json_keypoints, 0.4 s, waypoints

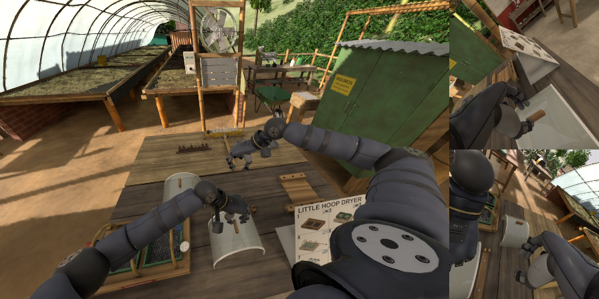R 481 -299 333, 0 0 -100, 71 71 1, 29, tips 15 25 124, 24 69 126, 6 69 125, -10 40 66, -22 39 59. L 354 -217 195, 0 0 -100, 27 96 0, 26, tips 15 -26 124, 24 -67 125, 7 -67 125, -10 -40 66, -22 -39 60. Base. Head -28 38. Camera 126 -40 775, 69 -37 -62, -48 -88 0
{"right": {"points": [480.4, -299.6, 452.9, 463.6, -316.3, 332.8, 498.0, -281.9, 333.1], "thumb": [15.3, 25.1, 124.2], "index": [23.7, 68.9, 125.8], "middle": [6.0, 68.7, 125.3], "ring": [-9.8, 40.0, 65.8], "little": [-21.6, 39.0, 59.4]}, "left": {"points": [353.6, -217.1, 314.8, 360.1, -194.8, 194.9, 347.6, -238.5, 194.8], "thumb": [15.3, -26.4, 124.3], "index": [23.6, -66.6, 125.3], "middle": [6.6, -67.3, 125.3], "ring": [-9.5, -39.8, 65.8], "little": [-21.6, -38.9, 59.6]}, "base": [0.0, 0.0, 0.000], "head": [-0.497, 0.672]}

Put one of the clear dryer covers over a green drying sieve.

{"right": {"points": [480.3, -300.1, 452.7, 463.5, -316.8, 332.6, 497.8, -282.7, 332.8], "thumb": [15.4, 24.8, 124.3], "index": [23.7, 68.8, 125.8], "middle": [6.1, 67.9, 124.8], "ring": [-10.0, 40.1, 64.9], "little": [-21.0, 38.9, 59.1]}, "left": {"points": [354.8, -217.5, 295.1, 360.6, -195.2, 175.1, 348.9, -239.3, 175.0], "thumb": [15.4, -25.9, 124.3], "index": [23.7, -67.5, 125.3], "middle": [6.6, -68.1, 125.3], "ring": [-9.6, -40.0, 65.3], "little": [-21.4, -38.9, 59.6]}, "base": [0.0, 0.0, -0.001]}
